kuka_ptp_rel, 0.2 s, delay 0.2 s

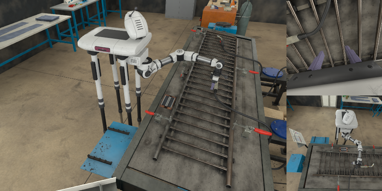R joints -51 103 97 68 74 95 -15, 819 190 180, -11 0 -99, 0 -100 0, 69. Torso joints 680. Base. Camera 812 -1558 1248, -29 76 -58, 94 35 -1

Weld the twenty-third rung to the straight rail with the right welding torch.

PTP_REL {A1 0.11, A2 0.00, A3 0.04, A4 -0.02, A5 0.03, A6 0.01, A7 -0.09}
SET_base({forward 4.4, left 35.7, turn_left 0.00})
